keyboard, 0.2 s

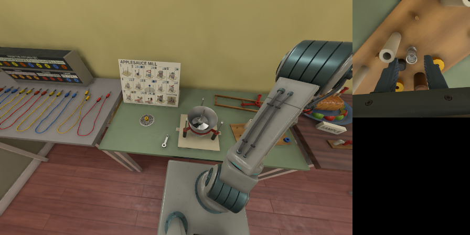R 536 581 353, 0 100 1, 81 1 -58, 37. Base. Camera 651, 0 81 59, 100 0 0

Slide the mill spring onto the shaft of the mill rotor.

> d1 f9 s1
